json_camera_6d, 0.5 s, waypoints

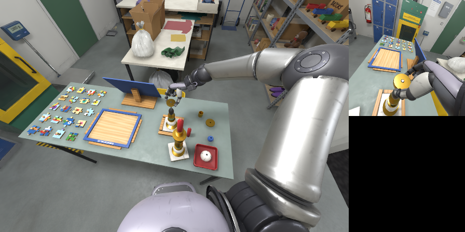R -16 -69 572, -31 81 50, -80 -51 32, 26, tips 13 12 105, 12 63 105, 6 38 53, -9 36 47. Base. Head -5 57. Camera 680, 0 -55 -84
{"arm": {"position": [-0.016, -0.069, 0.572], "rotation": [-0.517, 0.303, -0.800, -0.799, -0.506, 0.325], "gripper": 0.026, "thumb": [0.013, 0.012, 0.105], "index": [0.012, 0.063, 0.105], "middle": [0.006, 0.038, 0.053], "ring": [-0.009, 0.036, 0.047]}, "base": [0.000, 0.000, 0.000], "head": [-0.091, 0.987]}

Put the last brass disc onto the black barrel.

{"arm": {"position": [-0.016, -0.041, 0.615], "rotation": [-0.517, 0.304, -0.800, -0.799, -0.506, 0.325], "gripper": 0.011, "thumb": [0.014, 0.021, 0.104], "index": [0.013, 0.053, 0.104], "middle": [0.006, 0.038, 0.053], "ring": [-0.009, 0.036, 0.047]}, "base": [0.000, 0.000, 0.000], "head": [-0.089, 0.985]}
